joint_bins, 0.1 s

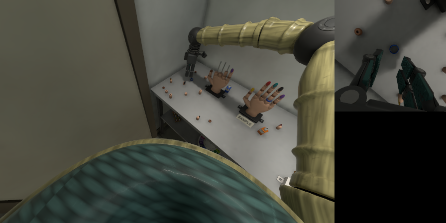R joints 106 3 61 73 -64 -70 -37, 818 172 822, -1 0 -100, -99 -15 1, 41. Torso joints 530. Camera 115 29 1366, 51 23 -83, 41 -91 0

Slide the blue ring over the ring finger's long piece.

128 130 127 130 127 129 128 93 128
